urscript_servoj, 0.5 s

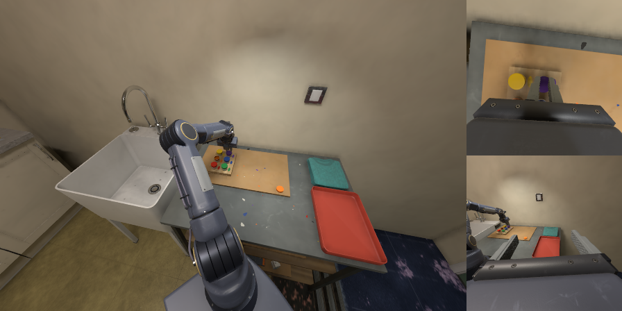R joints 8 -17 -33 110 59 88 69, 335 -287 1225, 57 81 -10, 82 -57 5, 110. L joints 79 38 44 76 127 -43 21, 407 690 882, 28 28 -92, 72 -70 0, 16. Torso joints 486. Base. Head 56 43. Camera 18 70 1506, 41 61 -68, 83 -56 0
servoj([0.1336, -0.2936, -0.5719, 1.9284, 1.0297, 1.5349, 1.2082]) # right
rq_move(0) # right
servoj([1.3845, 0.6627, 0.7660, 1.3211, 2.2144, -0.7554, 0.3740]) # left
rq_move(217) # left
set_torso([0.486])
set_base([0.000, 0.000, 0.0000])
set_head([0.9740, 0.7458])

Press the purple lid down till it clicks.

servoj([0.1329, -0.2941, -0.5689, 1.9290, 1.0297, 1.5316, 1.2097]) # right
servoj([1.3743, 0.7001, 0.7376, 1.3257, 2.1833, -0.7145, 0.3958]) # left
set_base([0.000, 0.000, 0.0002])
